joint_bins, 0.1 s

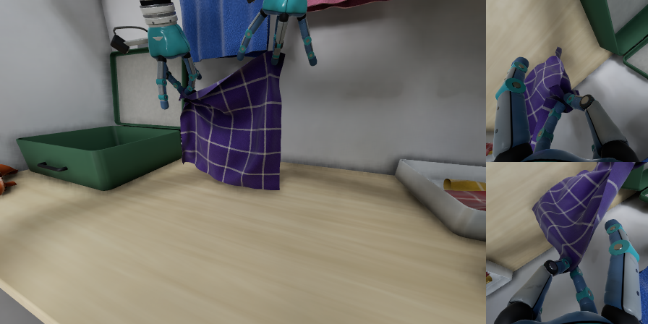R joints 117 31 -90 64 -79 73 -122, 608 -33 1119, 44 9 -89, 90 -2 44, 0, tips 0 1 123, 75 0 122, 0 8 126, -83 0 119. L joints 105 51 -87 81 -89 71 130, 616 184 1057, 43 -3 -90, 23 97 7, 0, tips 0 3 122, 75 0 122, 0 -10 122, -83 0 119. Torso joints 405. Base. Head 4 20. Camera 170 6 1037, 94 7 -34, 7 -100 0

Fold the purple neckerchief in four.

128 123 129 115 129 129 121 1 128 128 128 128 128 128 128 128 128 128 128 128 129 127 129 122 128 127 125 0 128 128 128 128 128 128 128 128 128 128 128 128 128 128 128 128 128 128
